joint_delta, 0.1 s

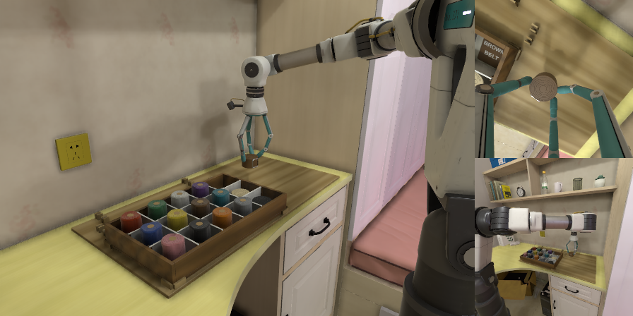R joints 65 81 -78 75 -91 75 -73, 457 -593 101, 0 0 -100, -40 -92 0, 42, tips 0 -55 199, 11 6 198, -12 7 199. Torso joints 391. Base. Camera 199 515 494, 26 -91 -34, -96 -28 0

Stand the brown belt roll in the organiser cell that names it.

R521480514547476537568485t500511499i493491496m507493496 B500500500
